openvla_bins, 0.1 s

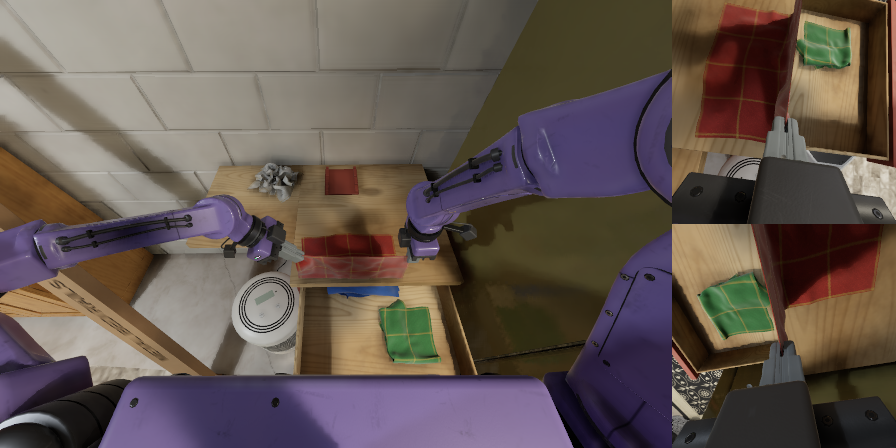R 198 85 578, 10 58 81, 0 -81 59, 2. L -99 81 571, 61 47 64, -1 81 -59, 2. Base. Head 0 54. Camera 1529, 0 -58 -81

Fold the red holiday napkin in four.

128 128 128 128 128 128 15 128 128 128 128 128 128 1 128 128 128 128 128
